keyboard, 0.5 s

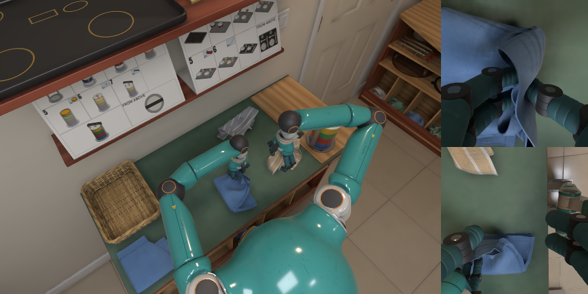R 200 944 573, 0 100 1, 54 0 -84, 55, tips 0 -37 145, 12 35 146, -12 36 146. L 44 1088 588, 0 100 0, 84 0 55, 0, tips 0 15 143, 12 0 145, -12 1 145. Base. Camera 1148, -2 83 56, 100 3 0

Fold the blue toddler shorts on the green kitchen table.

L> d9 f17 w5
